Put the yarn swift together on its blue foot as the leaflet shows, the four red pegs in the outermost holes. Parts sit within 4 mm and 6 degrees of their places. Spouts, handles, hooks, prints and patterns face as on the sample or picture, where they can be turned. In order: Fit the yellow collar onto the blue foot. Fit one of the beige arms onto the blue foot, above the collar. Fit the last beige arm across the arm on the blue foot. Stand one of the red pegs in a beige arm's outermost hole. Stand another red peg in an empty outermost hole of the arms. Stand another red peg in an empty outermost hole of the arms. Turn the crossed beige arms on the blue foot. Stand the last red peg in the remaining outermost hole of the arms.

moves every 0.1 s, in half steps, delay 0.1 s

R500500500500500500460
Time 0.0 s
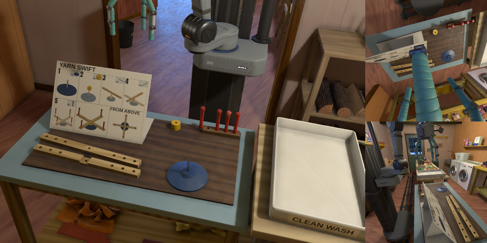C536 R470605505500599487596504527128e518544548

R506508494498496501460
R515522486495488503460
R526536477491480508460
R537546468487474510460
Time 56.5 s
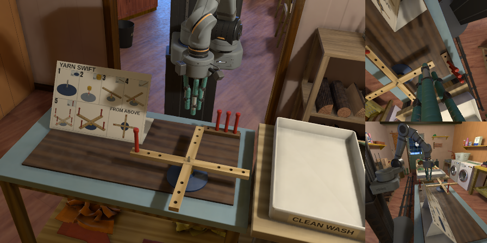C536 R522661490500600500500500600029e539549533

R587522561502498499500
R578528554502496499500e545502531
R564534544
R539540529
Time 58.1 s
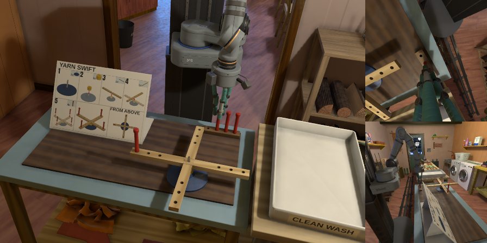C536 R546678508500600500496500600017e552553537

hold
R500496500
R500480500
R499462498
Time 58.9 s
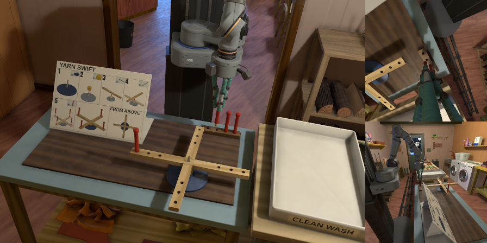C536 R544667505500600500496500600016e552549544

R434456438
R438468443
R457486460
R474498475
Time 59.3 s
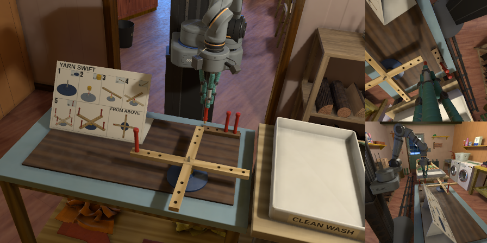C536 R531657493500600501496499600016e545549538

R487502487
hold
hold
hold
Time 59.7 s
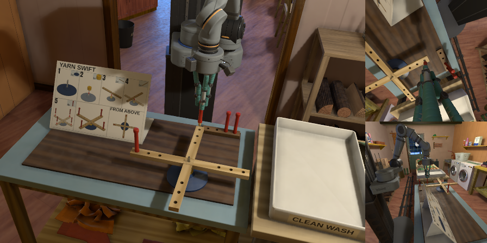C536 R527657489500600500496500600016e543550535

R502512499
R502524499498500501500
R501524497
R502520499
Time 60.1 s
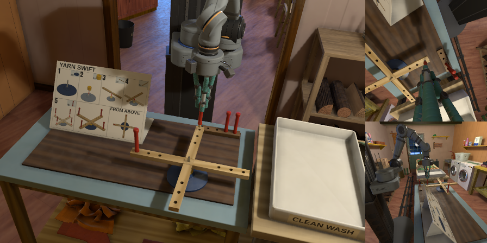C536 R527660489500600500496500600016e543550534

R501520504494500502500
R501522510489500504500
R502524512484500503500
R501524510486500503500
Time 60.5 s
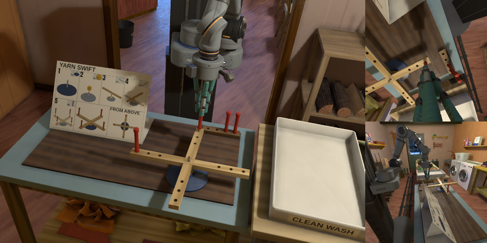C536 R528664490498600495496505600016e544551535

R502526506492500503500
R501526502
R500526500498500501500
R500524500
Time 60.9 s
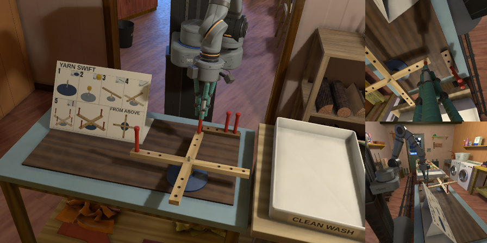C536 R528669491496599487496513599016e544551537

R500516500
hold
hold
R501498497504500499500
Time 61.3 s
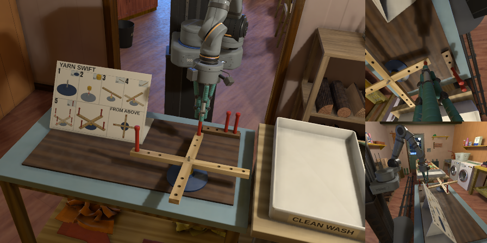C536 R528671492496599486496514599016e544552536

R501488496508500499500
R499482492512500498500
R497478491516500497500
R497480491513500495500
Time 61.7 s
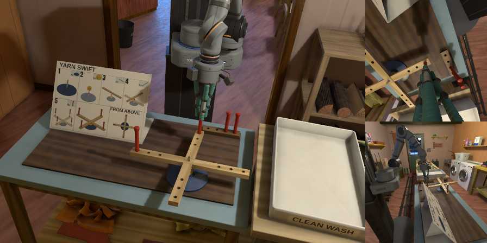C536 R528669491497600491496509600016e544551535

R497484492509500497513
R499490496506500498500
R499496498
hold
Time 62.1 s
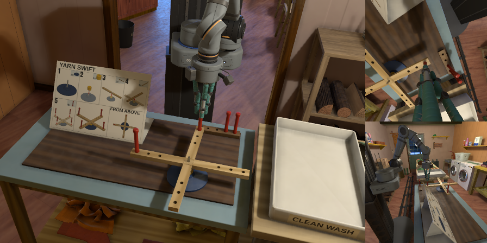C536 R528665489500600500496500600021e542552531

R500498500
R500484500
R500468500
R502460499
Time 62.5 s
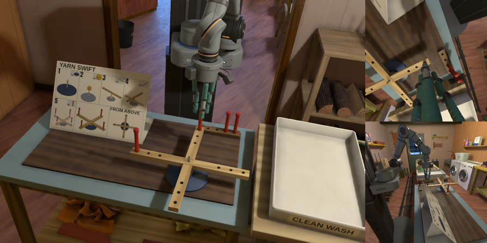C536 R528664489500600500497500600029e542551532

R505462502
R519472512
R538486523
R559498537
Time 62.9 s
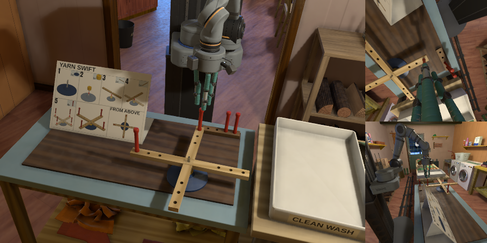C536 R529656490500600499497501600029e545549538

R575510546
R580522549502500499500
R577534546
R561548536
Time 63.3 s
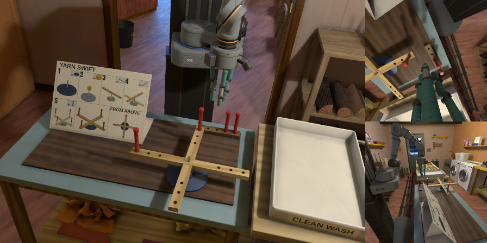C536 R545658500500600500496500600029e552547546

R543558526
R524564513501500497500
R510562505
R503550501
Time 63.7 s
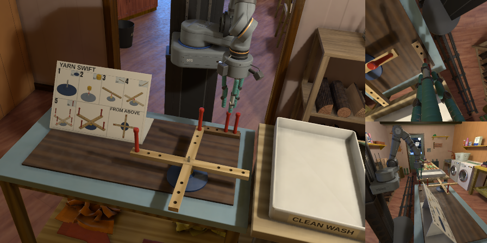C536 R555670506500600501496499600029e557550542

R501536502
R500520500
hold
hold
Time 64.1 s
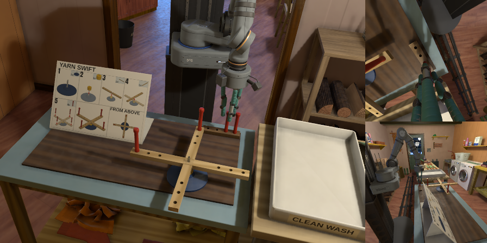C536 R555678506500600501497499600029e556554535

hold
R500500500500500500479
hold
hold
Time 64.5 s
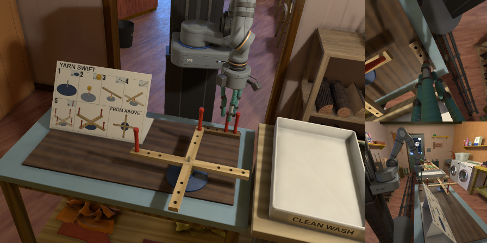C536 R555678506500600501497499600029e556554536

hold
hold
hold
R500496500
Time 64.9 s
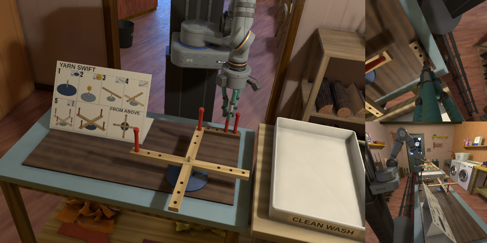C536 R555679506500600501497499600016e556554535

R500482500
R499466498
R496456489
R493454475
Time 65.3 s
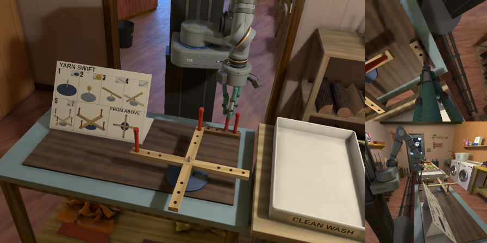C536 R555675506500600500496500600016e556552539

R488458447
R484462421
R481472407
R481480401
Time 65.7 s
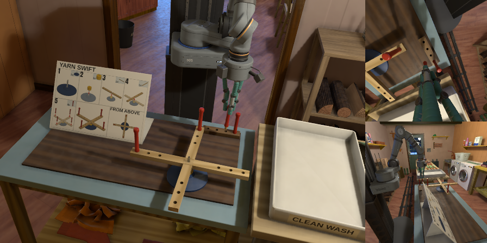C536 R552665495500600501496499600016e555551537

R488482398
R495484398e491532437
R505484397
R516482397
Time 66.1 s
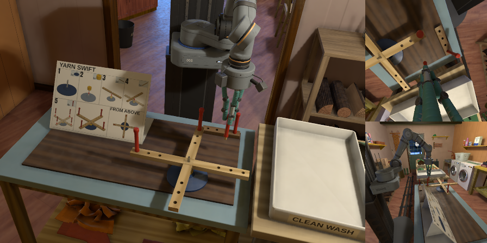C536 R550661473500600502496498600016e551556522

R523482399
R530484401
R532488409
R530494420
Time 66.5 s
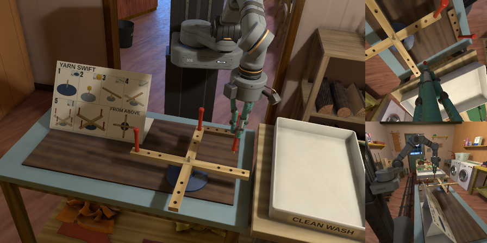C536 R555657451500600502497498600016e551566506

R522500440
R512506462
R505504484
R502500495
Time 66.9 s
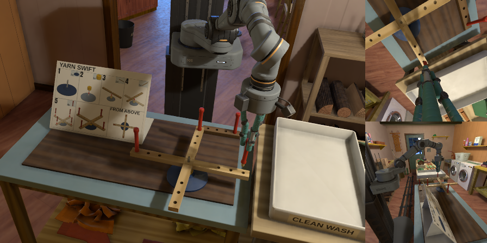C536 R559657438500600501496498600016e551576495

hold
hold
R499514498499500498500
R501524496
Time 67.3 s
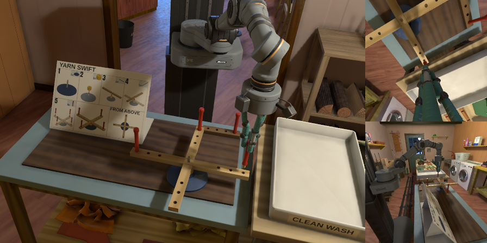C536 R560657437500600501496499600016e551576495

R501524496
R503518497498500501500
R506520500499500504500
R510522499501500508500
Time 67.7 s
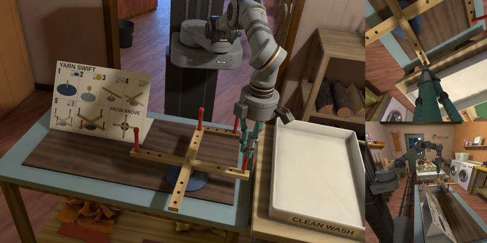C536 R560662436501600500496500600016e551578494

R511526496501500510500
R511528496503500509500
R506526498503500508500
R502526499
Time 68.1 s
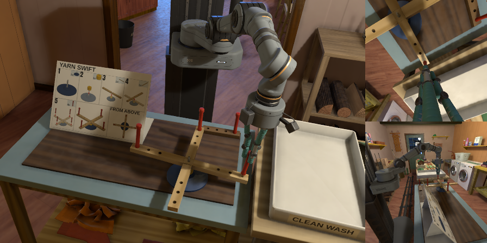C536 R562667436494600502496498600016e556583492

R500526500501500502500
R500524500
hold
hold
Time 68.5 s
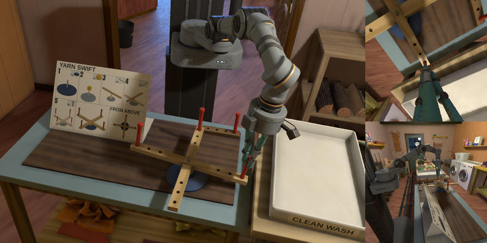C536 R562671436491600502497498600016e557586491

hold
hold
hold
hold
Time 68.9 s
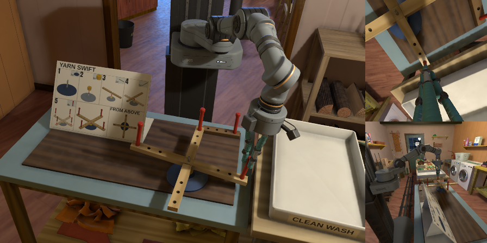C536 R562671436491600502497498600015e557586491

R498498501499500498500
R496488501501500496500
R492480503499500492500
R488478502496500489500
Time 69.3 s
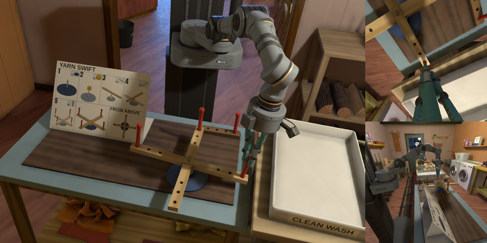C536 R562669436493600502496498600015e556584491

R488478502497500491500
R491482503499500492510
R494492502501500496505
R498498501
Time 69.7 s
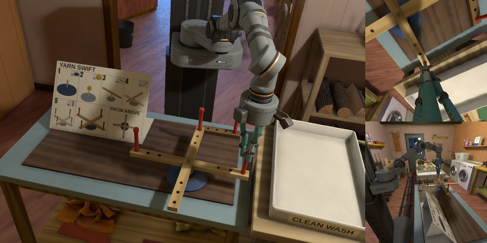C536 R560665436502600500497500600019e552579494

hold
hold
R500500506
R503500514
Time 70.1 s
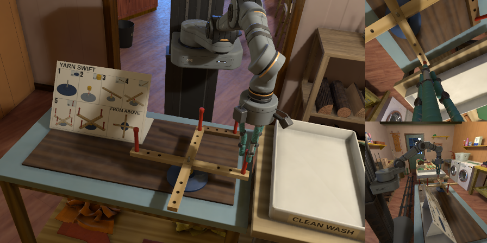C536 R560665436501600500497500600021e552579494

R505500528
R506500542
R506500555
R502500567
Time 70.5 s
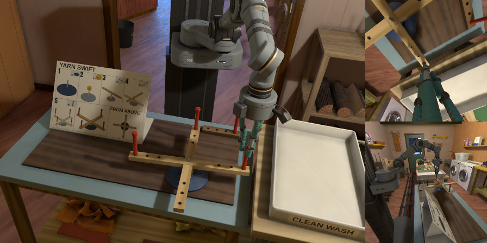C536 R561665444501600499497501600021e553574499

R495500578
R484498584
R473500588
R462500587e494466563
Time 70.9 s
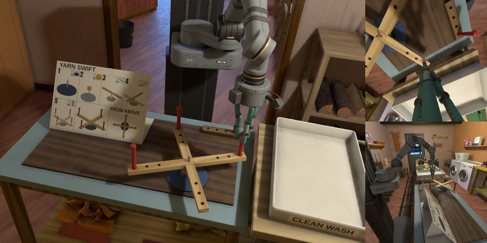C536 R559665461502600499497501600021e555564512

R450500583
R442500579
R434502567
R432502555
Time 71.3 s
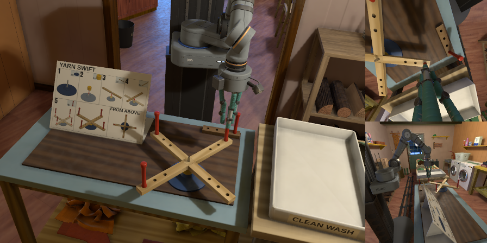C536 R547665478502600499497501600021e552556525

R432502542
R437500532
R445500523
R455500516
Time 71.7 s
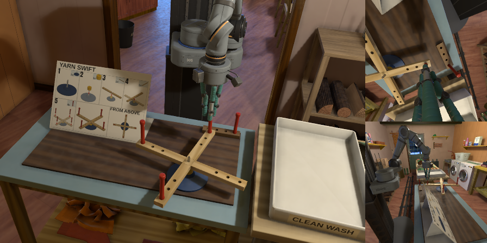C536 R533665487502600499497501600021e545553531

R469500508
R482500504
R492500503
R498500501501500502500
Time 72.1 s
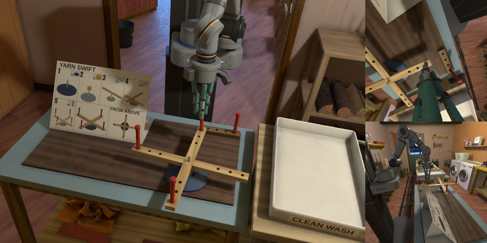C536 R527665489502600500497501600021e541552531

hold
hold
R500500500500500500508
hold
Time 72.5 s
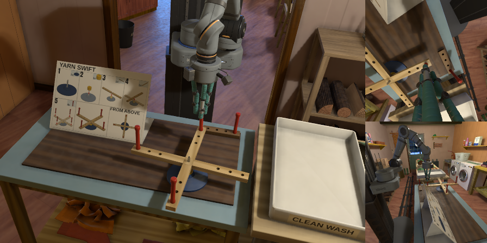C536 R527665489501600500497500600021e541552531

hold
hold
R500498500
R500484500
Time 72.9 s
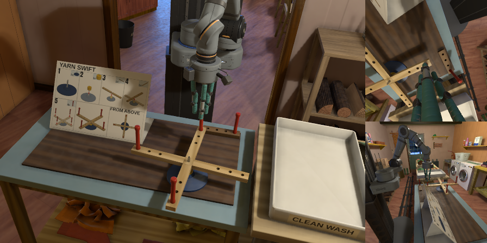C536 R527665489501600500497500600029e541552531

R500468500
R503456501
R505454502
R520468508
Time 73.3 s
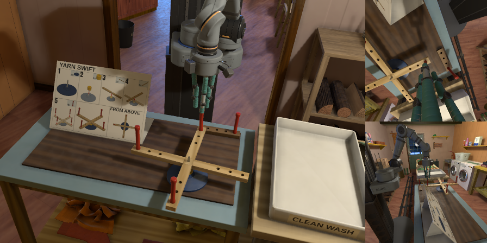C536 R527658489501600499497501600029e543550535

R537486515
R559506524
R574522530
R581534533
